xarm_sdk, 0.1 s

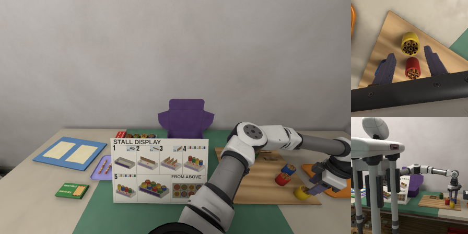R 490 -581 956, 0 1 -100, -69 72 1, 54. Base. Camera 258 0 1482, 81 0 -58, 0 -100 0
arm.set_servo_cartesian([489.6, -580.7, 955.7, 179.7, 0.4, -136.2])
arm.set_gripper_position(417)
base.move(0.0, 0.0, 0.0)

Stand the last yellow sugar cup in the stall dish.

arm.set_servo_cartesian([488.2, -579.8, 927.1, 179.7, 0.3, -136.2])
arm.set_gripper_position(422)
